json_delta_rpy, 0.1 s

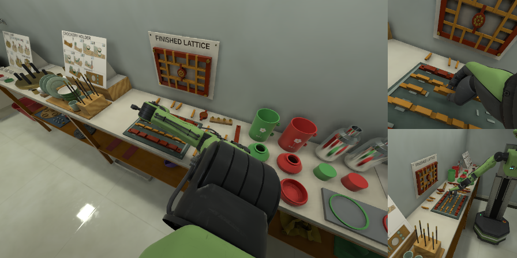R 504 -515 74, 29 -7 -95, -7 -100 5, 7, tips 15 35 124, 24 56 126, 7 57 125, -10 37 62. Base. Head -65 48. Camera 83 -72 641, 28 -61 -74, -91 -42 0

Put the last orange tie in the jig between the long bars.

{"arm": {"grip": 0.00}, "base": {"forward": -26.3, "left": 0.0, "turn_left": 0.0}}
